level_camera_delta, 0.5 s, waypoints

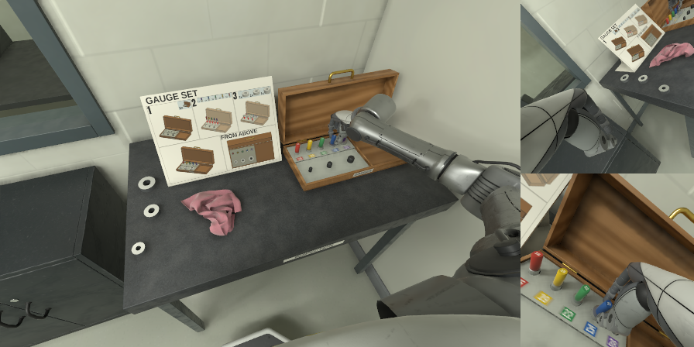R 279 606 678, -2 100 5, -31 -6 95, 9, tips 16 33 134, 17 68 136, 7 48 68, -11 47 60. L -569 481 155, 1 100 3, -12 3 -99, 0, tips 17 -39 135, 17 -61 136, 7 -47 80, -11 -44 71. Base. Head -18 50. Camera 671, 0 77 64, 100 0 0

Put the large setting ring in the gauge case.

R492472496500500500504t499496500i499504500m500499509r500497510 Lt500500500i500500500m500500500r500500500 B500500500
